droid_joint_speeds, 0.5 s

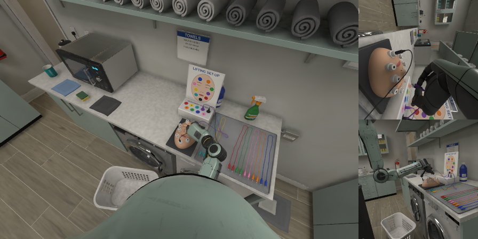R joints 22 -3 107 57 -60 -117, 619 -43 161, 80 -14 -59, 31 93 20, 0, tips 23 45 127, 25 68 131, 8 54 76, -14 51 67. Torso joints 839. Base. Camera 104 8 911, 60 7 -80, 11 -99 0

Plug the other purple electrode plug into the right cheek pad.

[-0.08, -0.02, -0.23, 0.23, 0.25, -0.36, 1.00, 0.000, 0.000, 0.000, 0.000, 0.000, 0.000, 0.000, 0.000, 0.000, 0.000, 0.000, 0.000, 0.000, 0.000, 0.000, 0.000]
